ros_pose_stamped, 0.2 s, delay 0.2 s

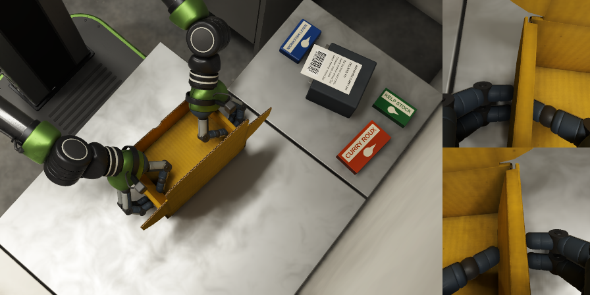R 530 -125 794, 61 -4 -79, -9 -100 -2, 22, tips 0 -23 125, 12 16 128, -12 16 128. L 552 96 793, 60 -5 -80, -6 -100 1, 4, tips 0 11 128, 12 -10 129, -12 -10 129. Base. Camera 764 -189 2030, -16 19 -97, 76 65 1
right_pose: {position: {x: 0.5299, y: -0.1247, z: 0.7938}, orientation: {x: 0.946, y: -0.044, z: 0.320, w: 0.005}}
right_gripper: {position: 0.0222}
right_thumb: {thumb_x: 0.0000, thumb_y: -0.0231, thumb_z: 0.1249}
right_index: {index_x: 0.0115, index_y: 0.0162, index_z: 0.1278}
right_middle: {middle_x: -0.0115, middle_y: 0.0162, middle_z: 0.1279}
left_pose: {position: {x: 0.5516, y: 0.0961, z: 0.7929}, orientation: {x: 0.947, y: -0.028, z: 0.318, w: 0.017}}
left_gripper: {position: 0.0037}
left_thumb: {thumb_x: 0.0000, thumb_y: 0.0109, thumb_z: 0.1278}
left_index: {index_x: 0.0115, index_y: -0.0095, index_z: 0.1293}
left_middle: {middle_x: -0.0115, middle_y: -0.0102, middle_z: 0.1294}
base: {forward: 0.0000, left: 0.0000, turn_left: 0.000}

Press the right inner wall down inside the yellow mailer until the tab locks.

right_pose: {position: {x: 0.5298, y: -0.1223, z: 0.7950}, orientation: {x: 0.944, y: -0.031, z: 0.327, w: -0.022}}
right_gripper: {position: 0.0209}
right_thumb: {thumb_x: 0.0000, thumb_y: -0.0211, thumb_z: 0.1247}
right_index: {index_x: 0.0115, index_y: 0.0164, index_z: 0.1276}
right_middle: {middle_x: -0.0115, middle_y: 0.0163, middle_z: 0.1278}
left_pose: {position: {x: 0.5503, y: 0.0962, z: 0.7791}, orientation: {x: 0.944, y: -0.026, z: 0.327, w: 0.016}}
left_gripper: {position: 0.0000}
left_thumb: {thumb_x: 0.0000, thumb_y: -0.0028, thumb_z: 0.1192}
left_index: {index_x: 0.0115, index_y: -0.0001, index_z: 0.1247}
left_middle: {middle_x: -0.0115, middle_y: 0.0002, middle_z: 0.1239}
